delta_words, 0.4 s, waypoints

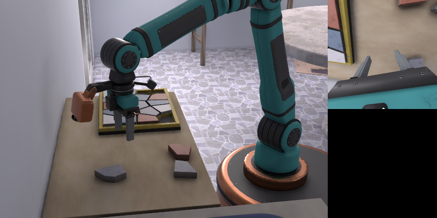R -117 559 1087, 0 100 1, 50 0 -86, 67. Camera 1423, 0 41 91, 100 1 0

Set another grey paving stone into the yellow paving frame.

R left 19 down 5 near 133 tipnear 1 cw 3
